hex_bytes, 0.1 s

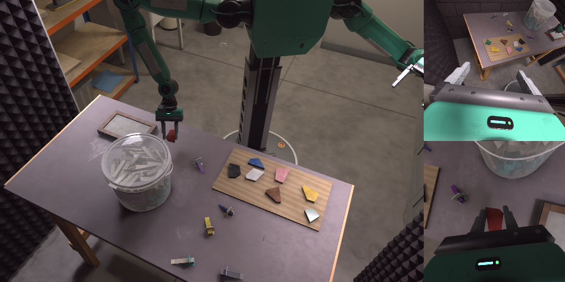R -176 1056 937, 0 86 -51, -100 2 3, 40. L 698 763 878, -65 62 -44, -59 -5 80, 110. Base. Camera 1149, 0 76 65, 100 0 0

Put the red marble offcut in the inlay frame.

7959207B57A38018A4AC7800800800800800800000800800800
